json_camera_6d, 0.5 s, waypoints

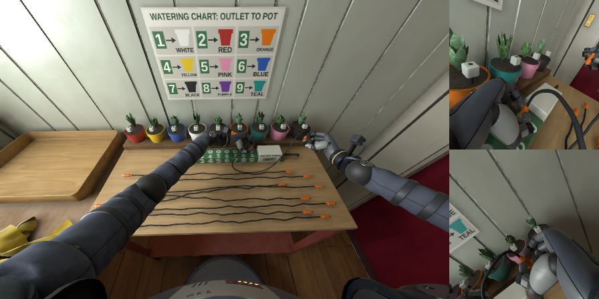R 325 -46 618, -73 -20 65, 62 -60 51, 2, tips 17 34 106, 18 57 108, 6 45 62, -10 43 56, -22 42 51. L 136 0 724, 73 66 20, -50 70 -50, 2, tips 19 -33 107, 19 -56 107, 6 -45 63, -10 -43 56, -22 -42 51. Base. Head 0 48. Camera 591, 0 -67 -74
{"right": {"position": [0.325, -0.046, 0.618], "rotation": [-0.286, -0.775, -0.564, 0.620, -0.598, 0.508], "gripper": 0.002, "thumb": [0.017, 0.034, 0.106], "index": [0.018, 0.057, 0.108], "middle": [0.006, 0.045, 0.062], "ring": [-0.010, 0.043, 0.056], "little": [-0.022, 0.042, 0.051]}, "left": {"position": [0.136, 0.000, 0.724], "rotation": [0.467, -0.265, -0.844, -0.504, 0.704, -0.500], "gripper": 0.002, "thumb": [0.019, -0.033, 0.107], "index": [0.019, -0.056, 0.107], "middle": [0.006, -0.045, 0.063], "ring": [-0.010, -0.043, 0.056], "little": [-0.022, -0.042, 0.051]}, "base": [0.000, 0.000, 0.000], "head": [-0.002, 0.837]}

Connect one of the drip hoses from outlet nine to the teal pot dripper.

{"right": {"position": [0.325, -0.047, 0.619], "rotation": [-0.285, -0.776, -0.562, 0.620, -0.597, 0.509], "gripper": 0.000, "thumb": [0.017, 0.037, 0.105], "index": [0.019, 0.051, 0.104], "middle": [0.006, 0.045, 0.062], "ring": [-0.010, 0.042, 0.056], "little": [-0.021, 0.041, 0.052]}, "left": {"position": [0.136, 0.008, 0.735], "rotation": [0.443, -0.240, -0.864, -0.501, 0.733, -0.460], "gripper": 0.001, "thumb": [0.019, -0.053, 0.095], "index": [0.023, -0.037, 0.093], "middle": [0.006, -0.045, 0.062], "ring": [-0.010, -0.042, 0.056], "little": [-0.021, -0.041, 0.052]}, "base": [0.000, 0.000, 0.000], "head": [-0.001, 0.837]}
